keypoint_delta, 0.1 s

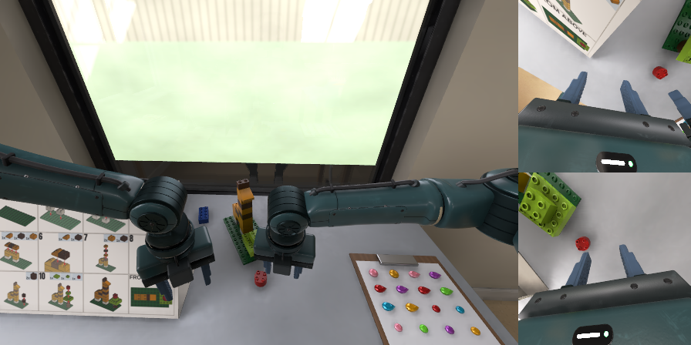R 52 427 288, 4 98 17, 98 0 -19, 51. L -136 394 234, -1 100 5, 91 -1 42, 60. Base. Camera 1253, 0 52 86, 100 0 0

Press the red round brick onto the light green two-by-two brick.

R456511512502498509501499505 L451510483504500489504500489
